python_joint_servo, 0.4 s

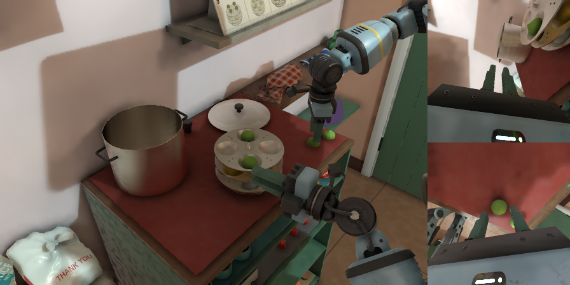R joints 90 88 -99 123 73 -67 23, 317 -428 53, 0 1 -100, 26 -96 -1, 48. L joints 16 2 -54 119 -59 -44 -41, 413 -59 181, 95 -31 -1, -1 1 -100, 16. Torso joints 467. Base. Camera 304 495 699, 28 -75 -60, -95 -32 -4
right.servo_j([1.565, 1.532, -1.731, 2.149, 1.282, -1.164, 0.409])
right.gripper.move(0.048)
left.servo_j([0.286, 0.032, -0.947, 2.082, -1.022, -0.768, -0.717])
left.gripper.move(0.016)
torso.move(0.467)
base.move(0.000, 0.000, 0.000)

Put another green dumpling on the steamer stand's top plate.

right.servo_j([1.510, 1.492, -1.759, 2.101, 1.234, -1.092, 0.426])
right.gripper.move(0.042)
